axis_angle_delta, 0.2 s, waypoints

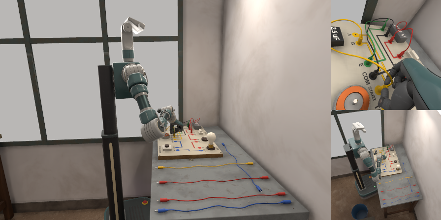R 348 -12 852, -6 12 -99, 89 45 0, 1, tips 18 34 107, 19 56 108, 7 44 71, -10 41 63, -21 40 57. Base. Camera -75 -1246 1323, 27 94 -22, 96 -28 -2

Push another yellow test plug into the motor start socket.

position: -0.1 0.0 -0.2; gripper: 0.0; thumb: 0.1 0.8 -0.4; index: 0.1 -0.8 -0.4; middle: 0.0 0.0 0.0; ring: 0.0 0.0 -0.1; little: 0.0 0.0 -0.1
base: 0.0 0.0 0.0
